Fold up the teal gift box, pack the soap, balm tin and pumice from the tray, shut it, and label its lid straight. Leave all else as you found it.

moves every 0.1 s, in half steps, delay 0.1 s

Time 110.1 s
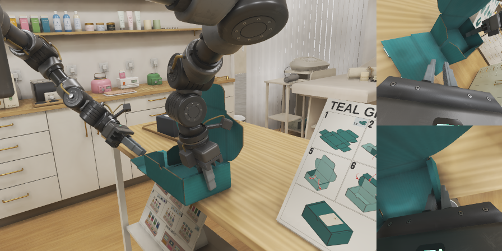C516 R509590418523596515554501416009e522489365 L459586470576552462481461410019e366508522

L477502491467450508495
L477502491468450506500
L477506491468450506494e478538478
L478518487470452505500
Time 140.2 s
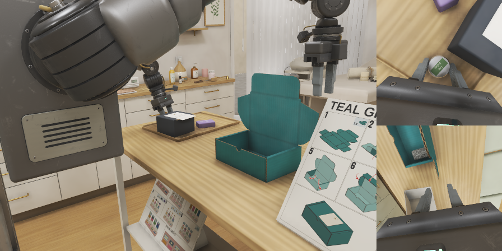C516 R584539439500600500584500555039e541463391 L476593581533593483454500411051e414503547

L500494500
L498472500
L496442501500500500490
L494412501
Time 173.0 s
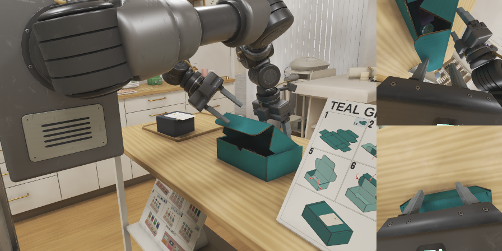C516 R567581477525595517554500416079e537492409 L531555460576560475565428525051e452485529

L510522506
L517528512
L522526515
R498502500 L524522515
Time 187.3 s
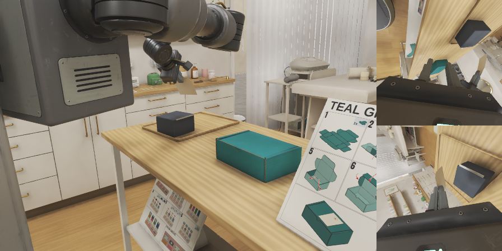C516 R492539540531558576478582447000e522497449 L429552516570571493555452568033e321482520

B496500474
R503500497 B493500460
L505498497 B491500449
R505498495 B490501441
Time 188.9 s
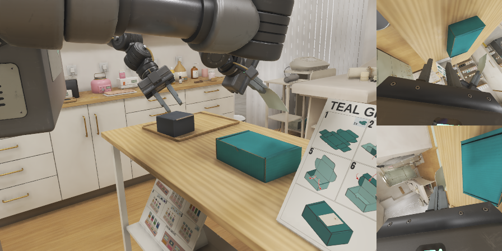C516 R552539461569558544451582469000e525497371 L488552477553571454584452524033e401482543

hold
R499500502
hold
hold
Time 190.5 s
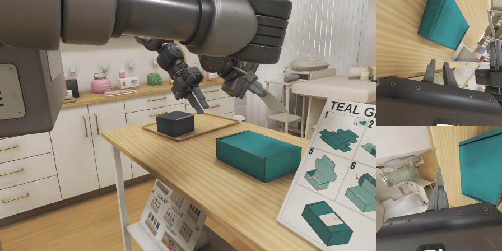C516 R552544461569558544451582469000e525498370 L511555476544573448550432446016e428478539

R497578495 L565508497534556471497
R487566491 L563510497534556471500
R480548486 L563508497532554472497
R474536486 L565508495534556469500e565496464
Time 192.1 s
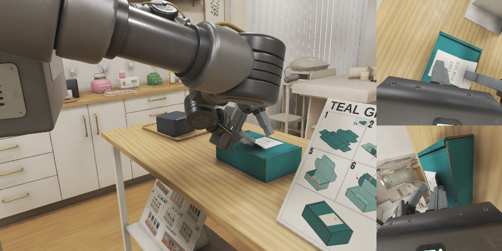C516 R543576455570558543451582470000e522514366 L559575464535584459425500434000e478484505

L503520495
hold
L500510498
L495500495
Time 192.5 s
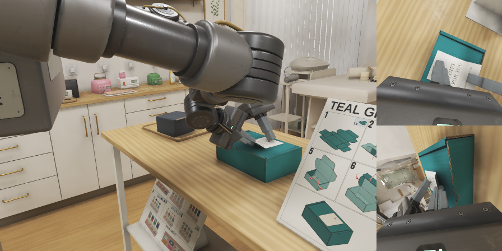C516 R543575455570557543451582470000e522514366 L560577463536584459425500434000e480487503

L488488493
L475486483
L464494480
L469512483
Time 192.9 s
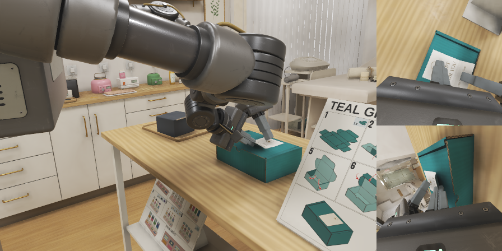C516 R543576455570558542451582470000e522514366 L556576461536584459425500434000e478486505

L484522492
L495520495
L498514499
hold
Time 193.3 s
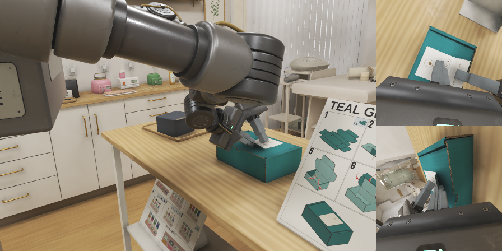C516 R542576455570558542451582470000e522514366 L553577459537584459425501434000e477486507

hold
R500500502500500500512
hold
hold
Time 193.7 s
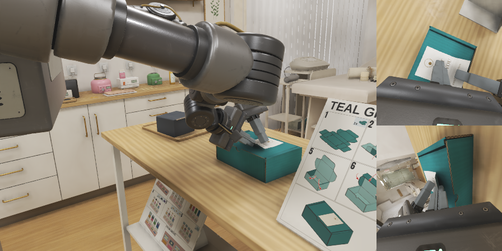C516 R542576455570558542451582470000e522514366 L553577459537584459425501434000e477486507

R500500500
R500500500
hold
R497496497
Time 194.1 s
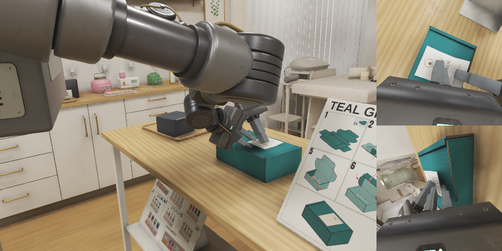C516 R542575455570558542451582470012e522514366 L553577459537584459425501434000e477486507

R487490491
R478484487
R473480484
R473478484e492526492
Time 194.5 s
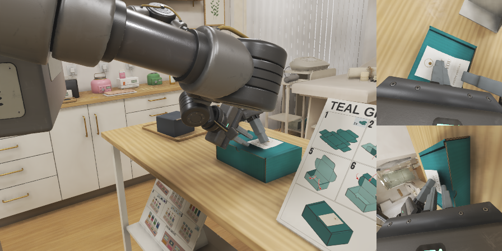C516 R539573453570558543451582470012e522516365 L553577459537584459425501434000e477486507

R473478484e488534493
R479478482499502502511e484544494 L496510499
R491480478497502505500e481550490 L493502496
R500482473496500507500e477552489 L490496494
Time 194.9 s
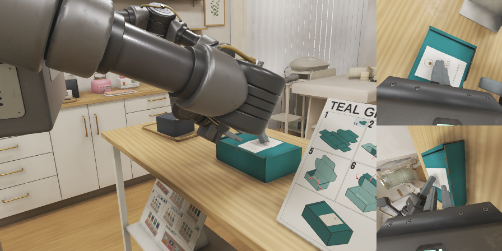C516 R534568449569559542450581470013e520523363 L553577459537584459425501434000e477486507

R497478478496498507500e456580488 L490488492
R500480475496500507500e426612485 L491482496
R503490479e435590478 L493486498
R503500487498502500500e468550477
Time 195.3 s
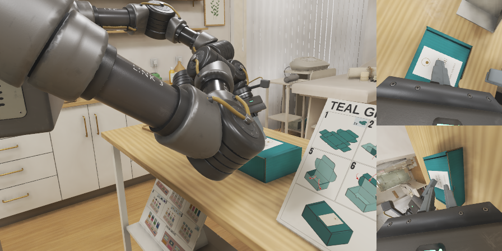C516 R534564444565564540445577467023e511539360 L551575458536584460425500434000e476484508

R501500498e492520477
Re498512474
Re500510475
Re500508475
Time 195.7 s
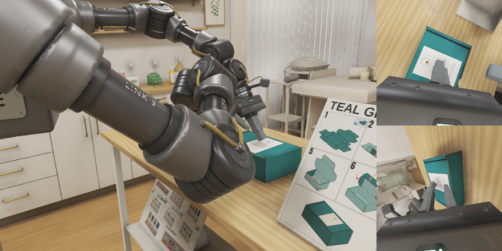C516 R535564443566564540445577467023e507547356 L551575458536584459425500434000e476484508

Re501508477
Re503506479
R499496496500500500510e494510483 L495500497
R499480478496500507500e448546498 L476500485
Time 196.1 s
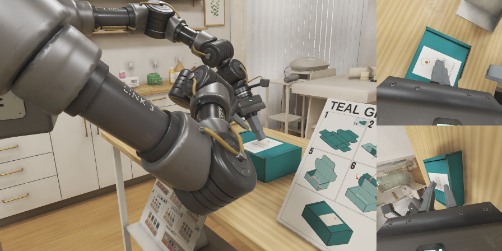C516 R534564443566564540445577467023e506549351 L551575458536584459425500434000e476484508

R500466457493500514500e404570519 L457498473
R498476459495500512500e427552513 L462496478
R499490480e482514494
Re517496484 L500502498
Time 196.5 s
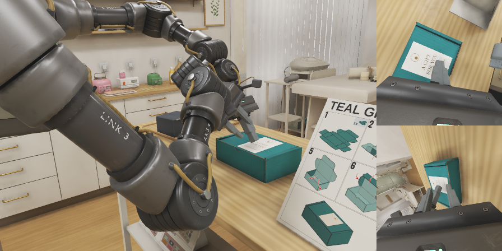C516 R534559437561570538440571464033e493560353 L544574454536584460425500434000e474483511

Re521492483
Re521492485
R498492490499500502511e502502493 L498502499
R496474468494500510500 L491512496
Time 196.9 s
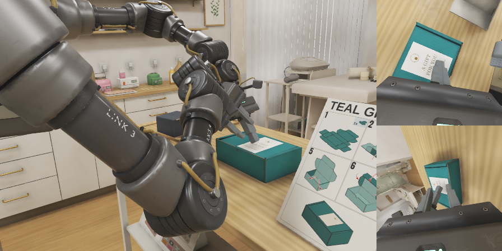C516 R535560436561570537440571464033e495559350 L545575454536584459425500434000e474483511

R498468455491500513500 L488522495
R501480469 L493522496
L498518499
hold
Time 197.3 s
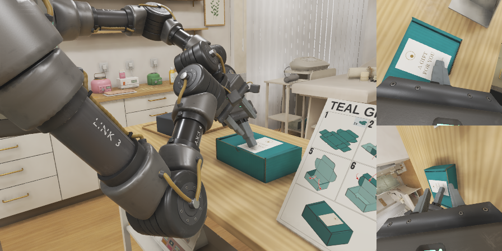C516 R534555430556575534436566461044e488562353 L543578453536584459425500434000e474485511

L500502502
L500478502
L499450506500500502515
L497428513
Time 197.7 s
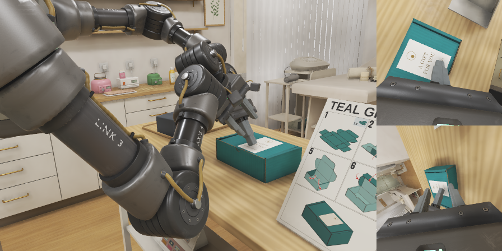C516 R535555430556575534436566461044e489562353 L543577453536584459425500434000e473485511

L491422521500500500535e479442517
R498500499500500502500 L490418529
L491420533500500500530
L492422535
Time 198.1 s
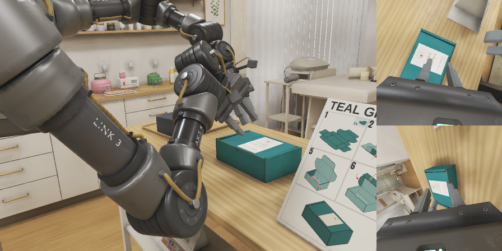C516 R535555430556575534435566461044e488562353 L542561457536584460425500434035e469473515

L492432529
L494462516
hold
hold
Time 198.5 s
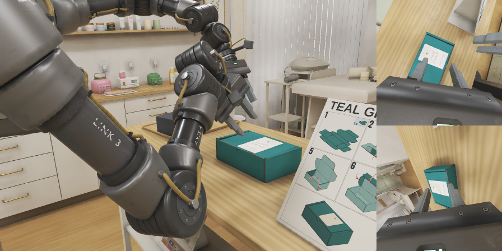C516 R535555430556576534435565461044e488562354 L540548463536584459425500434055e463465518

hold
hold
hold
R500498498 L500498498
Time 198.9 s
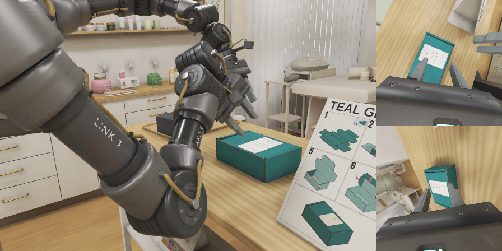C516 R535555430556576534435565461044e488562354 L541548463536584459425500434055e464465518

L501500498
L503500497
hold
hold
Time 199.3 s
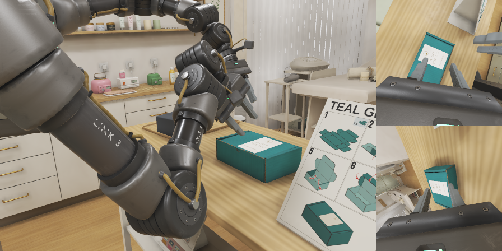C516 R535555430556576534435565461044e488562354 L541548463536584459425500434055e464465518

hold
hold
hold
hold
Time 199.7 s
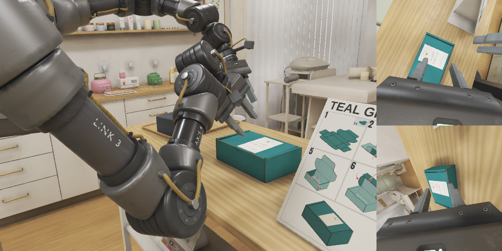C516 R535555430556576534435565461044e488562354 L541548463536584459425500434055e464465518

hold
hold
hold
hold
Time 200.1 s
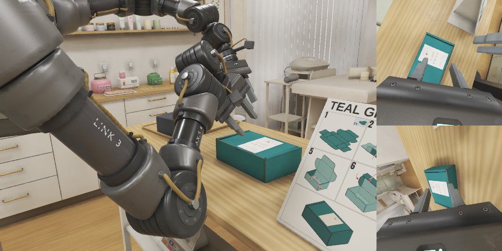C516 R535555430556576534435565461044e488562354 L541548463536584459425500434055e464465518

done
